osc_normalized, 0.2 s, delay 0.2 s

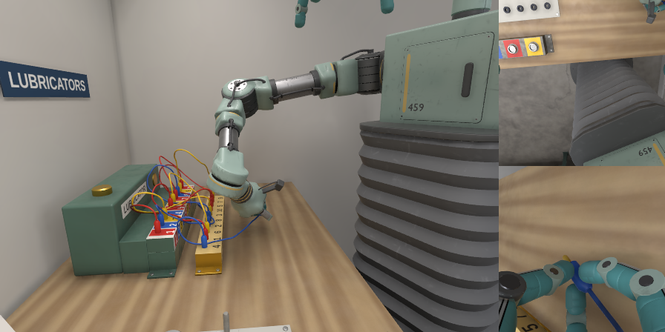R 344 -321 61, -62 -45 -64, 52 38 -77, 11, tips 0 -16 147, 11 0 143, -13 1 144. L 382 -22 518, 0 0 -100, 0 -100 0, 142, tips 0 82 147, 71 -41 147, -71 -41 147. Base. Camera 736 344 384, -46 -86 -23, -88 48 -3

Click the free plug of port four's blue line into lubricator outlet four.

[0.099, -0.030, 0.216, 0.073, -0.101, -0.028, 1.00, 0.000, 0.000, 0.000, 0.000, 0.000, 0.000, 0.000, 0.000, 0.000, 0.000, 0.000, 0.000, 0.000, 0.000, 0.000, -1.00, 0.000, 0.000, 0.000, 0.000, 0.000, 0.000, 0.000, 0.000, 0.000, 0.000, 0.000, 0.000]
